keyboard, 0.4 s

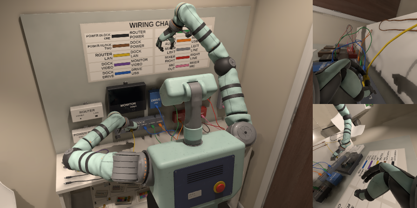R 52 301 1118, 13 84 52, -98 19 -6, 31, tips 13 17 105, 17 61 105, 4 61 105. L -141 787 1109, -18 81 56, -95 0 -30, 4, tips 16 -27 91, 15 -50 93, 6 -38 53. Base. Camera 921, 0 48 88, 100 -1 0

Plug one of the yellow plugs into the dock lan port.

L> a6 f29 w13 e1 j2 x4
